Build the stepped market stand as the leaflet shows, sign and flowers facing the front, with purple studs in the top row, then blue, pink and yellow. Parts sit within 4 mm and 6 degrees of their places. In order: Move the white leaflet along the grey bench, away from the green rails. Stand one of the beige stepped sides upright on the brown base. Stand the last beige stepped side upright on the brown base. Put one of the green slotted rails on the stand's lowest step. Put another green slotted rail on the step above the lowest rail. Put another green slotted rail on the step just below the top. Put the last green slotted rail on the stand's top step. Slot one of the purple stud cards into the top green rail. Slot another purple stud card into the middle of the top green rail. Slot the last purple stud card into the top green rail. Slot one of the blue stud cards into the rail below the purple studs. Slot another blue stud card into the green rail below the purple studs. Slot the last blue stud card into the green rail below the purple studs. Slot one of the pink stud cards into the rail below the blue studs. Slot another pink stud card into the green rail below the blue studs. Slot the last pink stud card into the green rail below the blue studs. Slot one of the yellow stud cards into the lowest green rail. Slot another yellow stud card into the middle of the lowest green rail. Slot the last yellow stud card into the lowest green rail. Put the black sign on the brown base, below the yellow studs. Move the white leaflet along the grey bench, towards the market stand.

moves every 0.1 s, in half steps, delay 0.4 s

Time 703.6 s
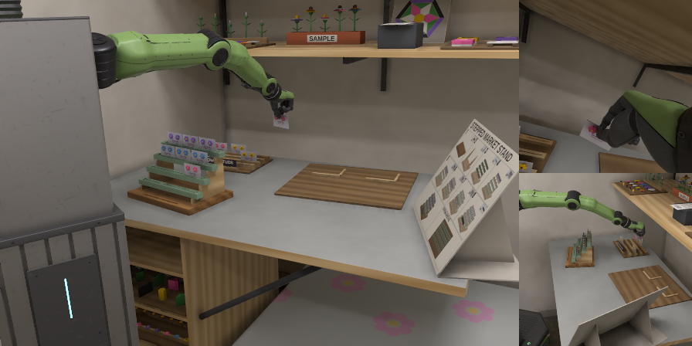C517 R516582700503592539562467571000t521544623i521556625m506534578r490533567e466518605

hold
hold
hold
R496498501501500501500
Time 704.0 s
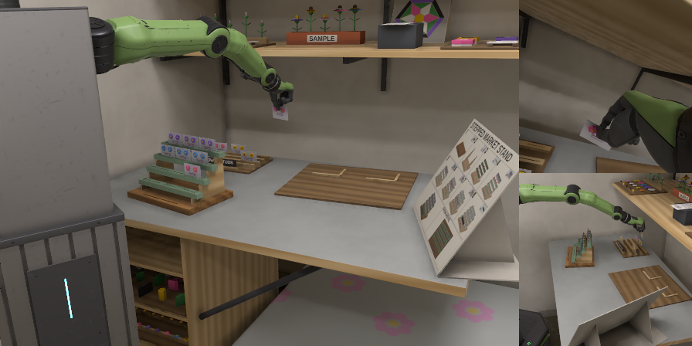C517 R516575699503592539562467571000t521544623i521556625m506534578r490533567e466509605

R475498511508502509500
R452500519515504519500
R431508519518504526500
R414516512520504531500
R398518509519502534500
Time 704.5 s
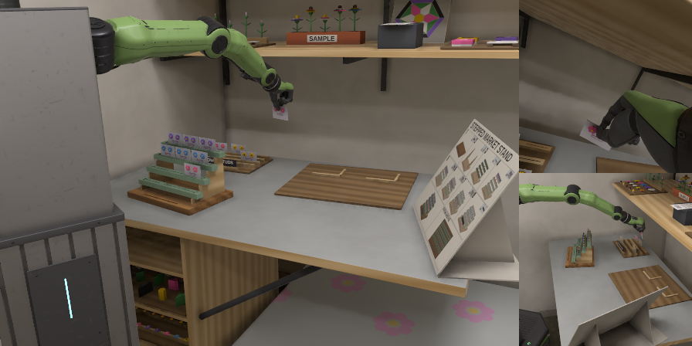C517 R516576700503592540563468571000t521544623i521556625m506534578r490533567e466509605

R385514507518500535500
R379508504517500533500
R380504498515500532500
R380500492513498529500
